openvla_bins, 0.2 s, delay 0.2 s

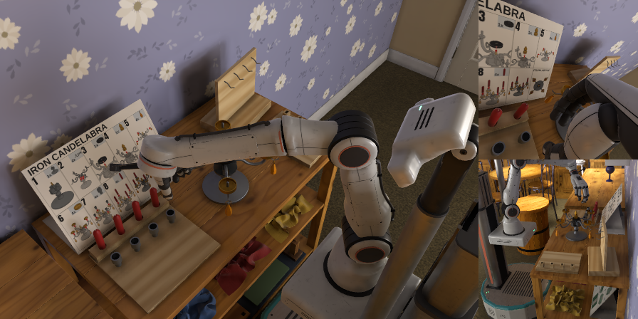R -196 72 1247, 0 69 72, 0 -72 69, 40, tips 21 33 176, 33 95 177, 9 95 177, -14 57 93, -30 56 84. Base. Camera 1154, 1 -69 -72

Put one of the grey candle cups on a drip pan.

113 157 145 128 123 122 71 127 127 128 128 130 128 128 130 128 128 128 128 128 128 128 128 128 128
